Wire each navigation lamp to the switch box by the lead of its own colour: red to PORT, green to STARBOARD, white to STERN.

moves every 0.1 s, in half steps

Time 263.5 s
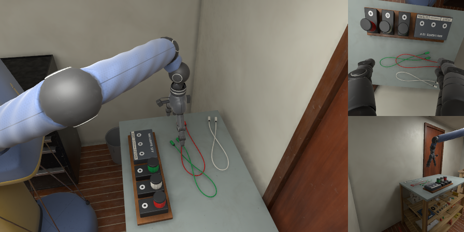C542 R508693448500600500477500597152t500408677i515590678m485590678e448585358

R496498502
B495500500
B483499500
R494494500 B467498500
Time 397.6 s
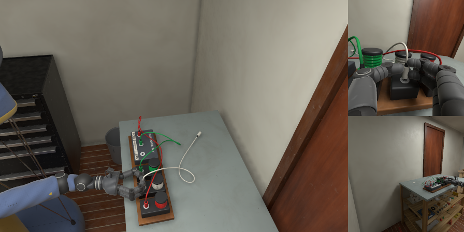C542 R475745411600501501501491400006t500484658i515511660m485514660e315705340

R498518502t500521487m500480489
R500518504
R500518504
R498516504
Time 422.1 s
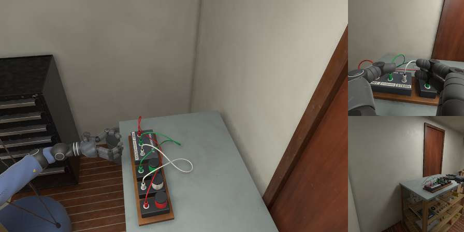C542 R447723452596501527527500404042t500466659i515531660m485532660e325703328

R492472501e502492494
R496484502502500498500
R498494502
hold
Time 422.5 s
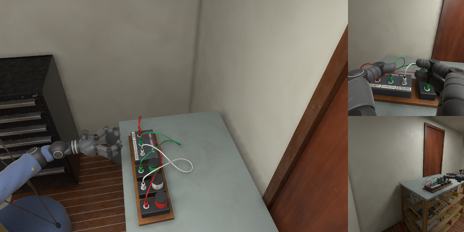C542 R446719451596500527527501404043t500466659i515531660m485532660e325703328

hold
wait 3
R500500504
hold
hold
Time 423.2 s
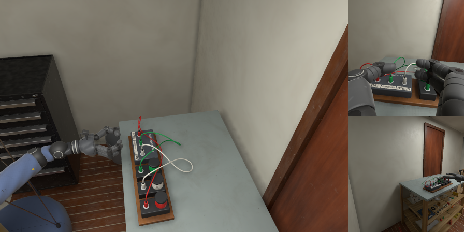C542 R446719452596500527527501404043t500466659i515531660m485532660e325703328

hold
hold
hold
hold
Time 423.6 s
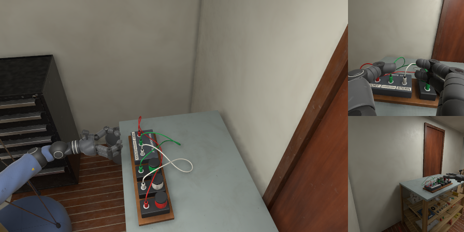C542 R446719452596500527527501404043t500466659i515531660m485532660e325703328

hold
hold
hold
hold
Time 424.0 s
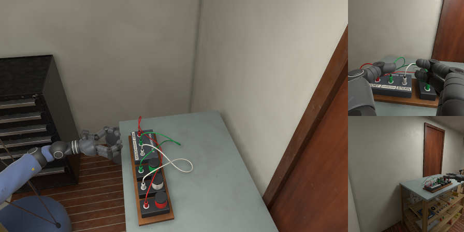C542 R446719452596500527527501404043t500466659i515531660m485532660e325703328

done
